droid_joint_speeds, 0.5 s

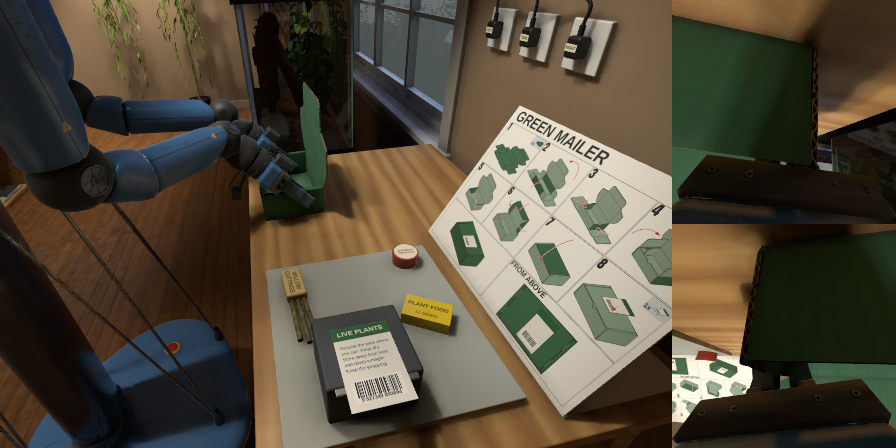R joints -37 -3 88 -44 -67 61, 485 -84 804, 65 -31 -69, 27 95 -17, 17. L joints -8 -5 89 9 -40 -13, 540 130 792, 67 -19 -72, 28 96 0, 13. Torso joints 724. Base. Camera 180 -774 1239, 40 72 -56, 87 -50 -3

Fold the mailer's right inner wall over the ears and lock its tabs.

[0.03, 0.01, -0.15, -0.01, 0.16, 0.12, 0.87, 0.00, 0.01, -0.01, 0.00, 0.00, 0.00, 0.92, -0.001, 0.000, 0.000, 0.000]
